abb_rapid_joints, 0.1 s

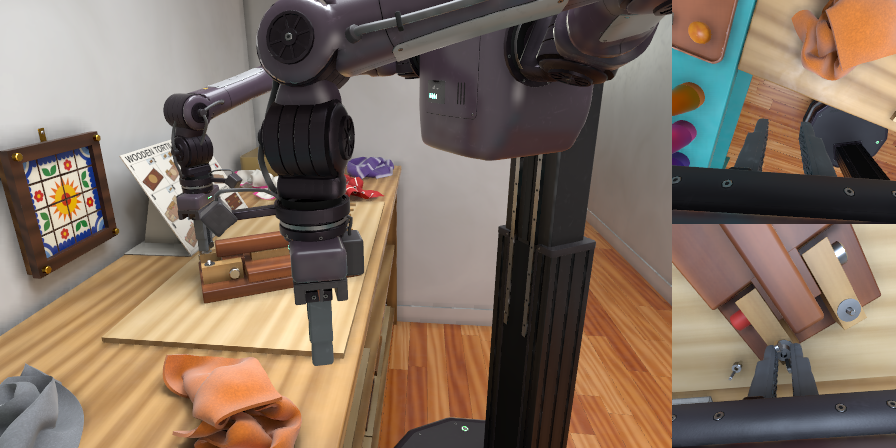R joints 85 40 -101 71 -75 1 152, 564 -276 916, 0 0 -100, 50 86 0, 12. L joints 113 56 -122 96 -76 11 115, 495 332 1010, 0 0 -100, -23 -97 0, 31. Torso joints 796. Base. Camera 614 737 1279, -31 -89 -32, -94 34 -4
T_ROB_R: MoveAbsJ [85.3,39.9,-101.0,71.3,-75.3,0.7,152.1], vmax, fine, tool0;
T_ROB_R: g_MoveTo 12.1;
T_ROB_L: MoveAbsJ [113.2,56.1,-122.3,96.1,-75.8,11.2,114.6], vmax, fine, tool0;
T_ROB_L: g_MoveTo 30.5;
Set_torso [796.3];
Set_base [0.0,0.0,0.0];

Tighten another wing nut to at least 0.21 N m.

T_ROB_R: MoveAbsJ [84.1,40.0,-98.9,70.8,-76.4,-0.4,161.9], vmax, fine, tool0;
T_ROB_R: g_MoveTo 23.1;
Set_base [0.0,0.1,0.0];
